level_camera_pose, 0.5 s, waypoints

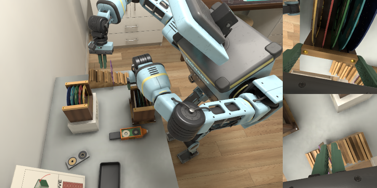R -188 671 672, -1 95 -31, -100 1 4, 8. L 4 728 583, -4 98 20, -99 -1 -15, 103. Base. Camera 860, 1 81 59, 100 -1 0
R453668418499595469400501504008 L501682396496598520401499485103 B500500500

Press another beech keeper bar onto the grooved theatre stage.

L501683396496598519401499485110
